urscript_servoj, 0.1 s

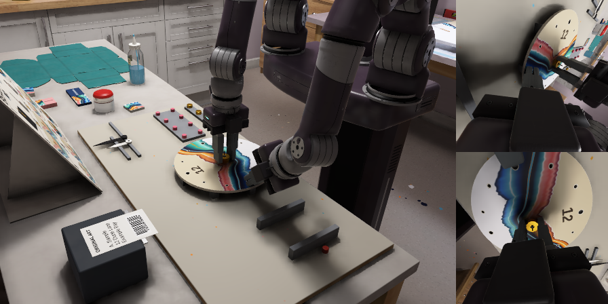R joints -30 30 29 96 0 25 -56, 390 5 57, 1 1 -100, 100 -7 1, 25. L joints 15 31 42 93 64 50 -74, 392 118 54, 0 -71 -71, -1 -71 71, 2. Torso joints 715. Base. Camera 862 685 562, -50 -70 -51, -83 56 3
servoj([-0.5295, 0.5158, 0.5004, 1.6813, 0.0036, 0.4295, -0.9700]) # right
rq_move(187) # right
servoj([0.2550, 0.5412, 0.7343, 1.6277, 1.1158, 0.8696, -1.2849]) # left
rq_move(251) # left
set_torso([0.715])
set_base([0.000, 0.000, 0.0000])

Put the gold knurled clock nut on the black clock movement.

servoj([-0.5254, 0.5240, 0.5013, 1.6733, 0.0122, 0.4329, -0.5111]) # right
rq_move(204) # right
servoj([0.2508, 0.5443, 0.7386, 1.6257, 1.1220, 0.8627, -1.2904]) # left
rq_move(238) # left
set_base([0.000, 0.000, 0.0001])
